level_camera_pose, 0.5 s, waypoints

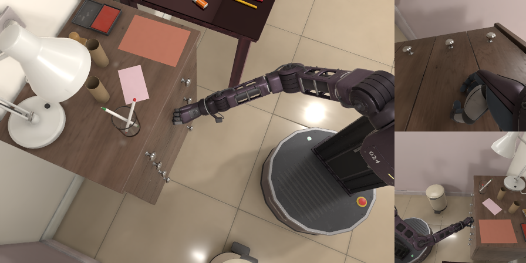R -85 1103 420, -66 70 27, -66 -36 -66, 12, tips 15 22 91, 15 57 92, 5 36 62, -8 34 56, -18 33 50. Camera 1657, 0 95 31, 100 0 0
R479776355434570527434464434012t500500500i500500500m500500500r500500500l500500500

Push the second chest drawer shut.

R482776353435571527434465434012t500499500i500501500r500501501
